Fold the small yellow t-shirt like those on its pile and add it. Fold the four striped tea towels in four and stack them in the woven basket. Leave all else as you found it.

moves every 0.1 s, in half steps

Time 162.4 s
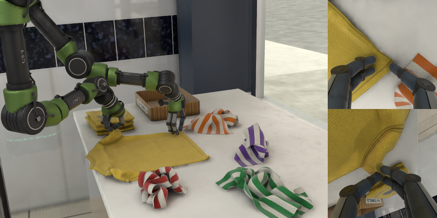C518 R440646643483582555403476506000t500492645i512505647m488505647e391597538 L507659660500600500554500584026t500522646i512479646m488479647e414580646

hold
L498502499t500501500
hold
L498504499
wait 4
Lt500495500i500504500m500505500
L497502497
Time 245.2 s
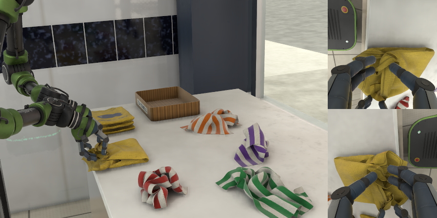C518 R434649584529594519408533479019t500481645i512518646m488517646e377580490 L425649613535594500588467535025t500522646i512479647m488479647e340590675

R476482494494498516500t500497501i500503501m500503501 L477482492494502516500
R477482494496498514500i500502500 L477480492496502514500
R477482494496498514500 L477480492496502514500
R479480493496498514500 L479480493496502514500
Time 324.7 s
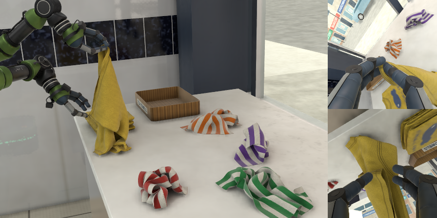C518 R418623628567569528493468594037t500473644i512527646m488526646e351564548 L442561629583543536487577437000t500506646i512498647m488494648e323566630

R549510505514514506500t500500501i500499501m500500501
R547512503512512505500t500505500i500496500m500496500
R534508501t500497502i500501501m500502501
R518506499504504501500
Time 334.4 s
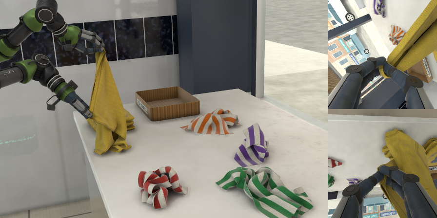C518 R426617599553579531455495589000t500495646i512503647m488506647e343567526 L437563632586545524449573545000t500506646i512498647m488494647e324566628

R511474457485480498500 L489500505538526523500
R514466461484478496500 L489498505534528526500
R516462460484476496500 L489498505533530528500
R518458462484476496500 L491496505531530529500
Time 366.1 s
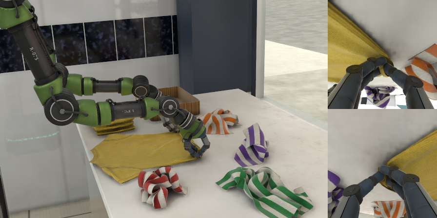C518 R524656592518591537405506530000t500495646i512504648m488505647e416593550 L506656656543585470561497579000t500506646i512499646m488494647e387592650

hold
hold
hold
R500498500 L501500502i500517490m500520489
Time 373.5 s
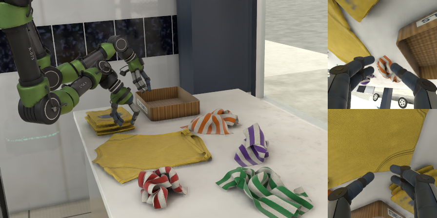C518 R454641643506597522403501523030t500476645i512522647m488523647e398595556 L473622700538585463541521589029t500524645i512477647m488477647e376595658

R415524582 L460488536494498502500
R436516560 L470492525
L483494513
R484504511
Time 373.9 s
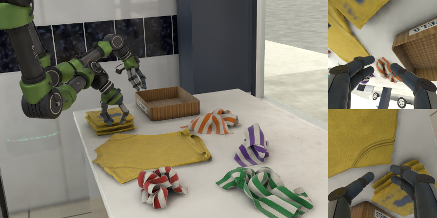C518 R443644654504598522403499523030t500476645i512522647m488523647e398594563 L469621705538584461540523589029t500524645i512477647m488477647e375594660

hold
hold
hold
hold
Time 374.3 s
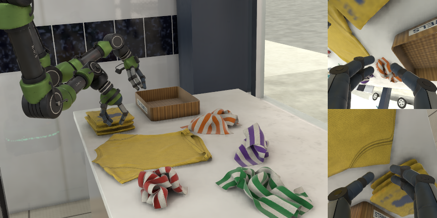C518 R442644654504597522403499523030t500476645i512522647m488523647e398594563 L469620705538584461540523589029t500524645i512477647m488477647e375594660

hold
R501520504492498502500
R505542509485498504500
R508560514477498507500
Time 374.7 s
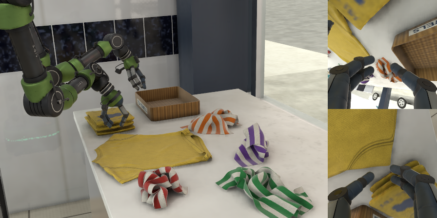C518 R443648655502598517402498522030t500476645i512522647m488523647e399594565 L468620705538584461540523589029t500524645i512477647m488477647e375594660

R509564516477498508500
R505548511483498507500
hold
R499510498496500501500
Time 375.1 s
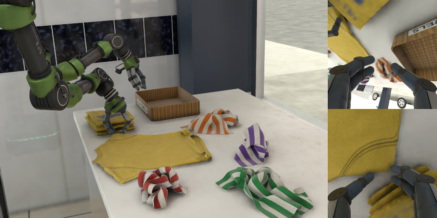C518 R444655657499600508402497521030t500476645i512522647m488523647e402591573 L469621705538584461540523589029t500524645i512477647m488477647e375594660

hold
R499498498
hold
hold
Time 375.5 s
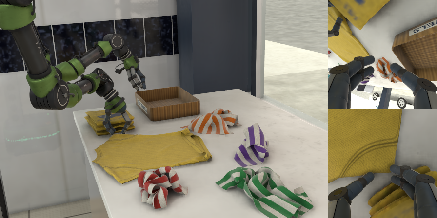C518 R444655657499600508402497521030t500476645i512522647m488523647e402591574 L468620705538584461540523589029t500524645i512477647m488477647e375594660

R499502498
R499506498
R499510496
R499512498
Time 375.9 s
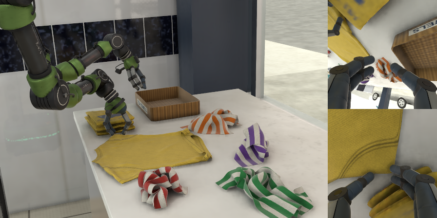C518 R444657657499600508402497521030t500476645i512522647m488523647e402591574 L468620705538584461540523589029t500524645i512477647m488477647e375594660

R499512498
R499512498
R499512498
R499514498
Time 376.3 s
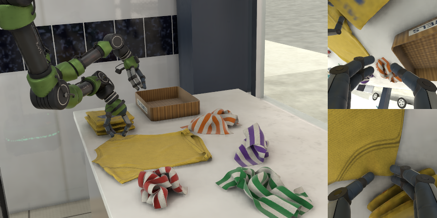C518 R444659657499600508402497522029t500476645i512522647m488523647e402590574 L468620705538584461540523589029t500524645i512477647m488477647e375594660

R499514498
R497498497t500499501
R497496497i500501500
hold
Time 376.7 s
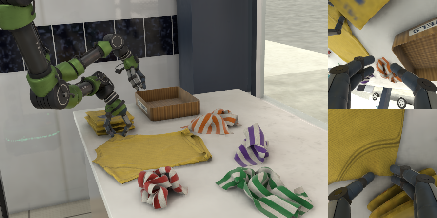C518 R444658657499600508402497522029t500476645i512523647m488523647e402590574 L468620705538584461540523589029t500524645i512477647m488477647e375594660

Rt500499501
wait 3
R499502498t500499500
hold
R499504498
hold
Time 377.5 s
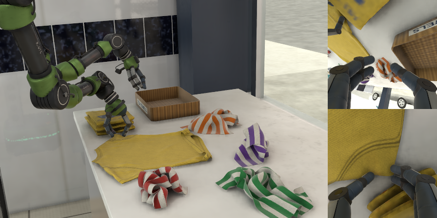C518 R444659657499600508402497521030t500476645i512523647m488523647e402590574 L468620705538584461540523589029t500524645i512477647m488477647e375594660

Rt500498500
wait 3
R497502497t500503501i500495500m500494500
R495502497
R493504498t500504501i500495500
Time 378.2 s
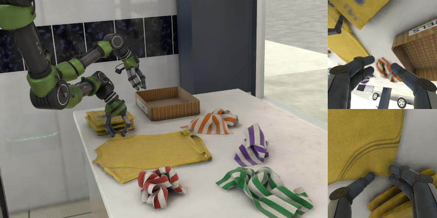C518 R444659657499600508402498522024t500478646i512520647m488519647e402590574 L469620705538584461540523589029t500524645i512477647m488477647e375594660

R491504498t500505500i500494500m500494500
R489504499t500505500i500494500m500494500
R489504499t500505500i500494500m500494500
R489502499t500505500i500494500m500494500
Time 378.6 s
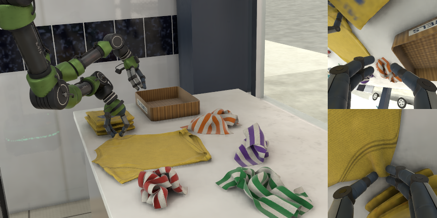C518 R443659657499600508402498521012t500484645i512514647m488512647e402590574 L468620705538584461540523589029t500524645i512477647m488477647e375594660

R489502499t500505500i500494499m500494499
R489504499t500505500i500494499m500494499
R492504500i500494500m500494500
R492504500t500504500m500495500
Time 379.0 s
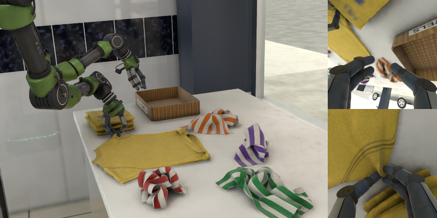C518 R441659658499600508402497521001t500489645i512509647m488506647e401590574 L468620705538584461540523589029t500524645i512477647m488477647e375594660

R492502500t500504500i500494500m500495500
R491504498t500502500i500493499m500495500
Rt500499500i500493499
R495504497t500504499i500495498m500498499
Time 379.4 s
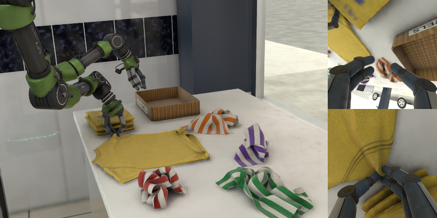C518 R440659658499600508402497521000t500488646i512506648m488501647e401590575 L468620705538584461540523589029t500524645i512477647m488477647e375594660

Rt500514494i500488494m500492495
Rt500523488i500482490m500486491
Rt500525486i500480489m500484491
R498502499t500523487m500486492
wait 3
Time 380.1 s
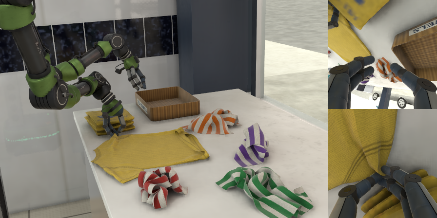C518 R440659658499600508402497522000t500492644i512505647m488496644e401590575 L468620705538584461540523589029t500524645i512477647m488477647e375594660

hold
R499500496504500499500 L501498496
R499486488515500500500 L510500491502500499500
R500472479530500502500 L519502486504500501500
R502458470540500503500 L528504482
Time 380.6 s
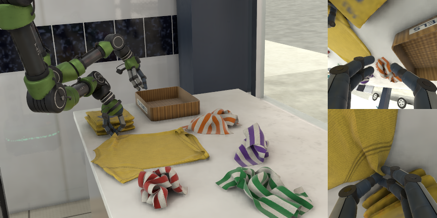C518 R440657657498599516402495521000t500492644i512505647m488496644e400592570 L470621704538584462540522589029t500524645i512477647m488477647e375594660

R503450466545500504500 L531506477507500502500
R502452462547498503500 L537510469507500502500
R501458460547498503500 L539514460509496502500
R503466458547500505500 L542520449509494504500
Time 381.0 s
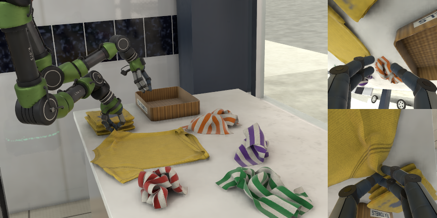C518 R441650652496592540402488518000t500493644i512505647m488496644e396596554 L476623699537586465539520590029t500524645i512477647m488477647e378594659

R502470456547500505500 L543526440511492503500
R501474454547500505500 L545528433513490503500
R500476454543500504500 L548530428513490503500
R500482463534500503500 L550530421513494503500
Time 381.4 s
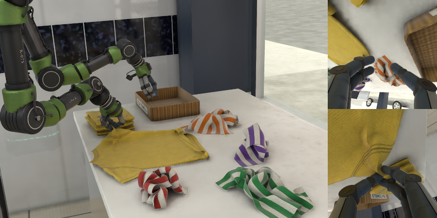C518 R441646645494579560403481515000t500493644i512505647m488496644e390597538 L483627690537589473534515593029t500524645i512477647m488477647e379594656

R500486471523500502500 L553532416511498503500
R500492477517500501500 L555532414511502503500
R501496481513500501500 L557532413511502503500
R501496483511500501500 L556534411511502501500
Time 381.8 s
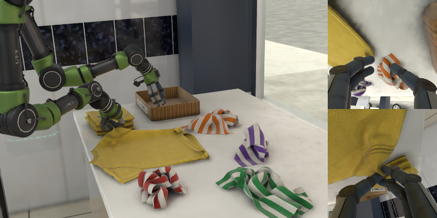C518 R441644642493573568403479513000t500493644i512505647m488496644e386596532 L492633677535591478534509594029t500524645i512477647m488477647e383593653

R499498484511500501500 L555532409511502501500
R499496482511500501500 L555532409511504501500
R499498482510500499500 L554532412511504503500
R499498482510500499500 L556532411511504503500
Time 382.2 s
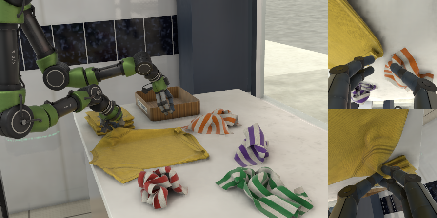C518 R442644640493569572403478512000t500493644i512505647m488496644e384596528 L501638663533593483535504594029t500524645i512477647m488477647e389592650

R499496484510500499500 L551532415511502503500
L538522437
hold
R499498498
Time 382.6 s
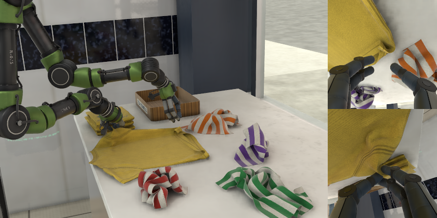C518 R442643638493567574403478511000t500493644i512505647m488496644e382595526 L507642654532594487536501593029t500524645i512477647m488477647e396589646

hold
hold
L498498499
L498502499500498500500
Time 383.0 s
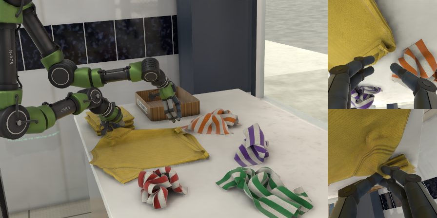C518 R442643638493567574403478511000t500493644i512505647m488496644e382595526 L507642654532594487536501593029t500524645i512477647m488477647e396589646

L495516495501488502500
L490534494502474506500
L488548493500464508500
L488552493502460508500
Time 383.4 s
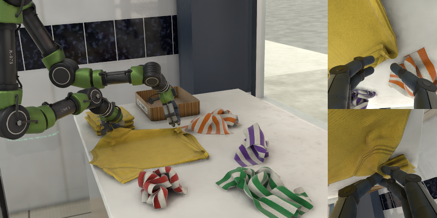C518 R442643638493567574403478511000t500493644i512505647m488496644e382595526 L506647653531595491523501597029t500524645i512477647m488477647e398588645

L490548494502468508500
L494542493502476506500
L496538495502484506500
L499534496503488503500
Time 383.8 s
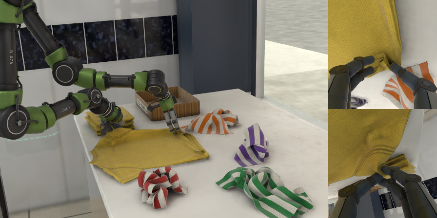C518 R442643638493567574403478511000t500493644i512505647m488496644e382595526 L505654652529596496510501599029t500524645i512477647m488477647e402586643

L499524498503492503500
hold
L500504500500498500500
hold
hold
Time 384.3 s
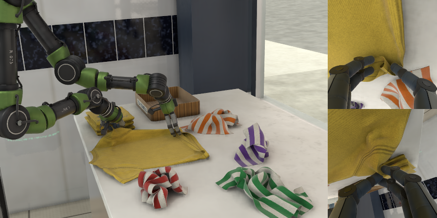C518 R442643638493567574403478511000t500493644i512505647m488496644e382595526 L506657652528596498507500600029t500524645i512477647m488477647e404585643

hold
Lt500495500i500505500m500505500
hold
Li500505500m500505500
Lt500495500i500505500m500505500
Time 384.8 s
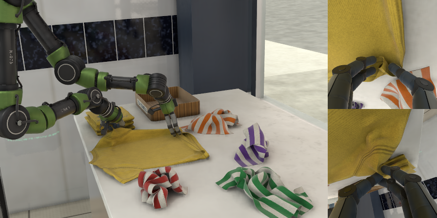C518 R442643638493567574403478511000t500493644i512505647m488496644e382595526 L506657652528596497507500600021t500520645i512481647m488482647e404585643

Lt500495500i500505500m500505500
Lt500495500i500505500m500505500
Lt500495500i500505500m500505500
Lt500495500i500505500m500505500
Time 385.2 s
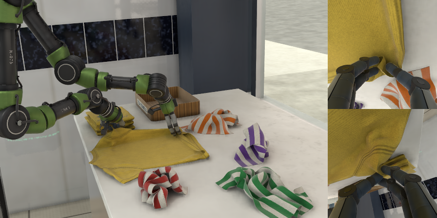C518 R442643638493567574403478511000t500493644i512505647m488496644e382595526 L506657652528596497507500600010t500514645i512487647m488487647e404585643

Lt500495500i500506500m500505500
Lt500495500i500506500m500505500
Lt500495500i500506500m500505500
Lt500495500i500506500m500506500
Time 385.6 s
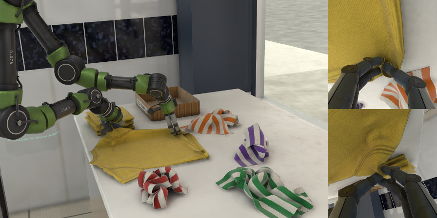C518 R442643638493567574403478511000t500493644i512505647m488496644e382595526 L506657652528596497507500600000t500508646i512493647m488492647e404585643

Lt500495500i500506500m500506500
Lt500494499i500506499m500507499
Lt500494497i500505497m500506497
Lt500484492i500513494m500514493
Lt500476486i500519490m500521489
Lt500473484i500521489m500523488
hold
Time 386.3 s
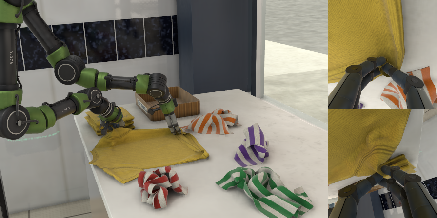C518 R442643638493567574403478511000t500493644i512505647m488496644e382595526 L506657652528596497507500600000t500506646i512498647m488494648e404585643

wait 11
L501482496
L504468491501498498500
L510458485501498496500
L515458479503496495500
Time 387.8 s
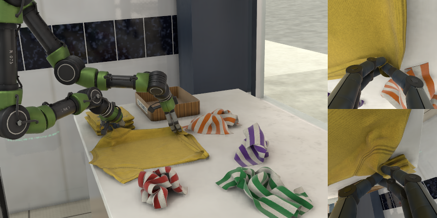C518 R442643638493567574403478511000t500493644i512505647m488496644e382595526 L506653651529596498507500600000t500506646i512498647m488494648e404585642

L520462474502494493500
L523466473502494493500
L517476479
hold
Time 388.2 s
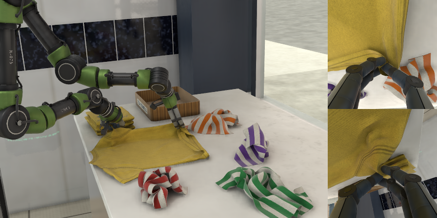C518 R442643638493567574403478511000t500493644i512505647m488496644e382595526 L510648647532595500504499600000t500506646i512498647m488494648e406584641

hold
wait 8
Lt500475485
hold
R498500501501500502500 L503496503501500498500
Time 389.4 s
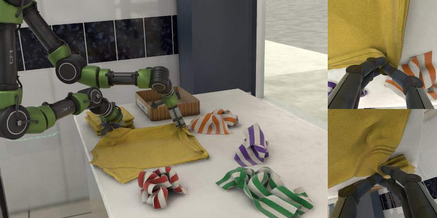C518 R442643638493567574403478511000t500493644i512505647m488496644e382595526 L510647647532595500504499600000t500506646i512498647m488494648e406583640

R498500501499500502500 L514488513502504493500
R496498501499500504500 L525480522503508489500
R496498501499500504500 L532476531504510486500
R496498501499500504500 L537478527506510484500
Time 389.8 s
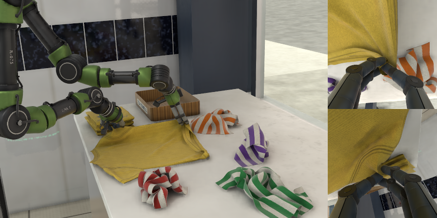C518 R442643638491567574404476511000t500493644i512505647m488496644e382595527 L514645650537593500507497600000t500506646i512498647m488494648e407583641

R498500494499498504500 L539486514506508486500
R499502488501498504500 L541496497506504486500
R500504479502500501500 L538506481504502486500
R501508473504500501500 L534512467503498487500
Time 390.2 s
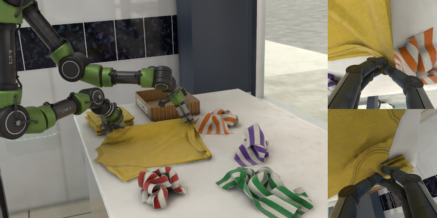C518 R442644636490566574404474510000t500493644i512505647m488496644e381595526 L521645650544590502509493599000t500506646i512498647m488494648e409582641

R500510465 L525514457501494487500
R501514460 L519516449497490488500
R501516454502500501500 L514516446497488490500
R501516460 L511516451495490491500
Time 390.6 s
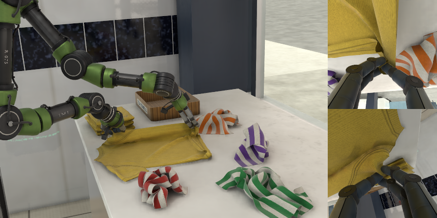C518 R443646630490565575404473510000t500493644i512505647m488496644e378594524 L524648642549587504504494600000t500506646i512498647m488494648e413579638

R500512471 L507510467
L503504482
hold
hold
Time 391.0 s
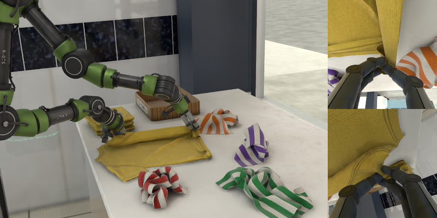C518 R443647628490564576404473510000t500493644i512505647m488496644e376594523 L524649639550586504502495600000t500506646i512498647m488494648e414578635

hold
hold
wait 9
R498504492 L499502498498494499500
R502510485 L499506496498490499500
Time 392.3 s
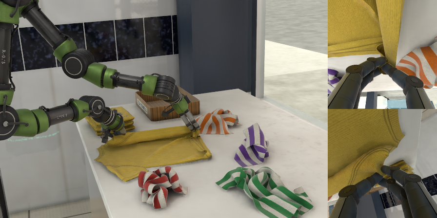C518 R443647628490564576404473510000t500493644i512505647m488496644e375593523 L524649639550586504501495600000t500506646i512498647m488494648e415577635

R506514477499500498500 L500512492496486499500
R507516475 L500514492496484499500
R507516473 L499516490494484500500
R507516475 L499514490494484500500
